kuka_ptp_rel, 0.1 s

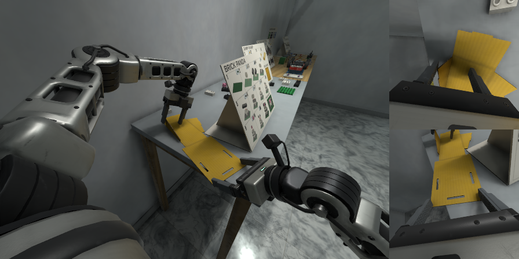R joints 49 18 -63 116 -128 61 6, 373 126 18, 21 79 -58, 97 -25 0, 110. L joints 111 50 -125 66 -74 102 -99, 447 438 31, -38 13 -92, 87 -29 -40, 72. Torso joints 255. Base. Head 38 36. Camera 109 53 345, 64 50 -58, 61 -79 0

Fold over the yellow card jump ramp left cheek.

L: PTP_REL {A1 -0.47, A2 -0.99, A3 -0.10, A4 -1.38, A5 0.18, A6 0.84, A7 -0.52}
L: GRIP(67.9)
